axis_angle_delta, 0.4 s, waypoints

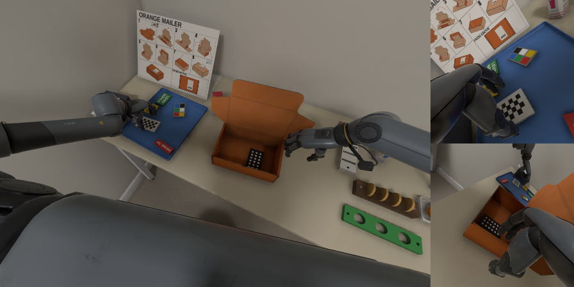R 432 -208 134, 0 0 -100, 16 99 0, 52, tips 16 13 124, 27 81 125, 6 82 125, -16 81 121. L 521 404 47, 1 0 -100, -99 12 -1, 73, tips 17 -2 124, 28 -91 125, 6 -92 125, -13 -40 66. Base. Camera 115 14 672, 49 10 -87, 21 -98 0

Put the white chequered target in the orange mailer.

right position: 0.0 0.0 0.0; thumb: 0.0 0.0 0.0; index: 0.0 0.0 0.0; middle: 0.0 0.0 0.0; ring: 0.0 0.0 0.0
left position: -0.1 0.4 0.0; rotation: -0.01 0.00 -1.00 0.5; thumb: 0.0 -0.1 0.0; index: 0.0 0.1 0.0; middle: 0.0 0.0 0.0; ring: 0.0 0.0 0.0
base: 0.0 0.0 0.0
